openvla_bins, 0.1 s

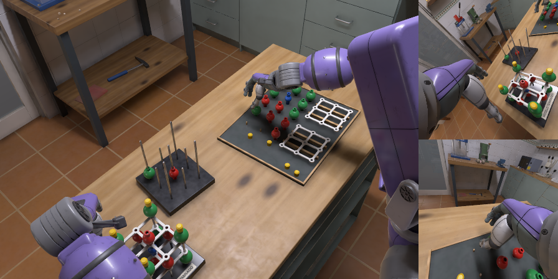R 143 -139 1325, -32 66 68, -19 -75 63, 46, tips 15 16 125, 24 77 126, 6 78 125, -10 41 65. L -231 191 802, 6 68 73, 30 68 -67, 96, tips 15 12 123, 21 -106 124, 4 -106 125, -13 -107 122. Base. Camera 978, -6 -68 -73

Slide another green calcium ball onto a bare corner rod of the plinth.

133 127 132 128 130 131 123 128 128 128 128 128 128 128 128 128 128 128 128 128 128 128 128 128 128 255 128 128 128 128 128 128 128 128 128 128 128 128 128 128 128
